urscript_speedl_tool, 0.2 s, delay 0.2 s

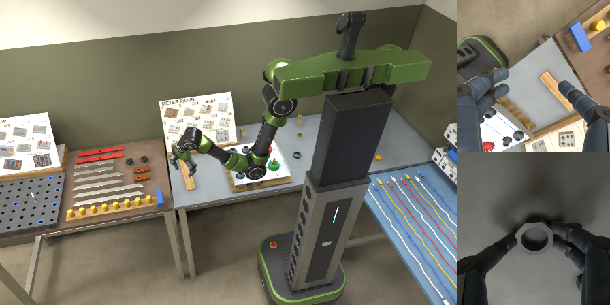R 766 1406 1808, 0 100 0, 92 0 -40, 41, tips 0 -28 144, 12 29 146, -12 30 146. L -230 1161 1134, 0 100 0, -87 0 49, 64, tips 0 41 145, 12 -40 146, -12 -40 146. Base. Camera 1423, -1 68 73, 100 2 0

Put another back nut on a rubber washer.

speedl(in_tool([0.002, -0.011, -0.077, 0.00, 0.00, 0.00]), a=5) # right
rq_move(205) # right
set_thumb([0.000, -0.013, 0.009]) # right
set_index([0.000, 0.013, 0.009]) # right
set_middle([0.000, 0.011, 0.010]) # right
speedl(in_tool([0.000, 0.000, 0.000, 0.00, 0.00, 0.00]), a=5) # left
rq_move(126) # left
set_thumb([0.000, 0.000, 0.000]) # left
set_index([0.000, 0.000, 0.000]) # left
set_middle([0.000, 0.000, 0.000]) # left
set_base([0.000, 0.000, 0.00])
